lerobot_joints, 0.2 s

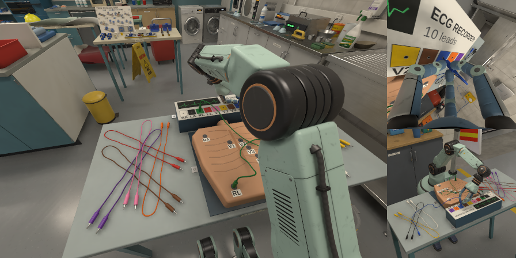R joints -6 24 69 -46 83 105, 566 -125 121, -1 -71 -71, 0 -71 71, 11, tips 0 -20 147, 10 1 145, -11 1 146. Torso joints 86. Base. Head -13 46. Camera 80 192 484, 68 -16 -72, -22 -97 0
{"j1.pos": -5.7, "j2.pos": 24.0, "j3.pos": 68.9, "j4.pos": -46.5, "j5.pos": 83.4, "j6.pos": 105.3, "grip.pos": 8, "thumb_x.pos": 0.0, "thumb_y.pos": -19.9, "thumb_z.pos": 146.5, "index_x.pos": 10.5, "index_y.pos": 0.5, "index_z.pos": 145.3, "middle_x.pos": -10.6, "middle_y.pos": 1.1, "middle_z.pos": 145.7, "t1.pos": 86.5, "forward.pos": 0.0, "left.pos": 0.0, "turn_left.pos": 0.0, "pan.pos": -12.9, "tilt.pos": 45.8}

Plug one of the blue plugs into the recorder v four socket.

{"j1.pos": -5.6, "j2.pos": 24.0, "j3.pos": 69.3, "j4.pos": -46.5, "j5.pos": 83.0, "j6.pos": 105.6, "grip.pos": 0, "thumb_x.pos": 0.0, "thumb_y.pos": -19.4, "thumb_z.pos": 146.6, "index_x.pos": -6.4, "index_y.pos": -1.0, "index_z.pos": 137.2, "middle_x.pos": 5.5, "middle_y.pos": -0.3, "middle_z.pos": 137.6, "t1.pos": 86.5, "forward.pos": 0.0, "left.pos": 0.2, "turn_left.pos": 0.0, "pan.pos": -12.8, "tilt.pos": 45.8}
